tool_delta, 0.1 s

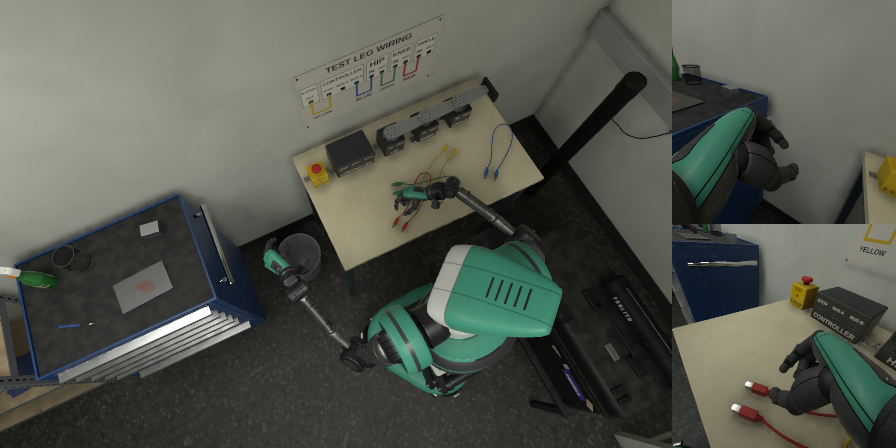R 162 1556 569, -37 85 -37, -84 -13 52, 12, tips 15 28 125, 15 66 125, 6 44 74, -10 40 66, -22 39 60. L -288 1421 409, 2 64 77, 91 31 -28, 12, tips 15 -28 125, 15 -66 125, 6 -44 74, -10 -40 66, -22 -39 59. Base. Camera 1620, -6 95 32, 100 6 0

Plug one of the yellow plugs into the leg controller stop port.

R497502504499499500501t500500500i501500500m500500501r500500500l500500500 L500500500500500500501t500500500i501500500m500500501r500500500l501500500 B500500500
